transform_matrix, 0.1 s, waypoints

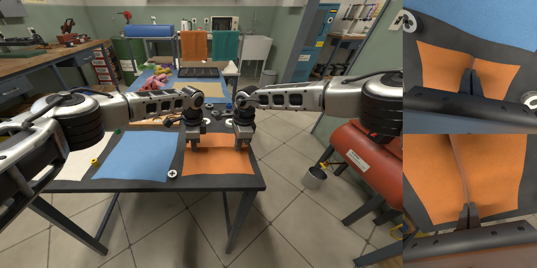R 555 -140 23, 0 0 -100, 100 1 0, 2. L 553 29 22, 0 0 -100, 100 2 0, 2. Base. Head 0 39. Camera 126 0 437, 78 0 -63, 0 -100 0
right matrix: -0.010 1.000 0.002 0.555 1.000 0.010 0.000 -0.140 0.000 0.002 -1.000 0.023; gripper: 0.002
left matrix: -0.016 1.000 0.001 0.553 1.000 0.016 -0.002 0.029 -0.002 0.000 -1.000 0.022; gripper: 0.002
base: 0.000 0.000 0.000
head: 0.000 0.682

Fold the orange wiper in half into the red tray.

right matrix: -0.010 1.000 0.000 0.555 1.000 0.010 -0.003 -0.141 -0.003 0.000 -1.000 0.036; gripper: 0.001
left matrix: -0.016 1.000 0.002 0.553 1.000 0.016 0.000 0.029 0.000 0.002 -1.000 0.035; gripper: 0.000
head: 0.002 0.681
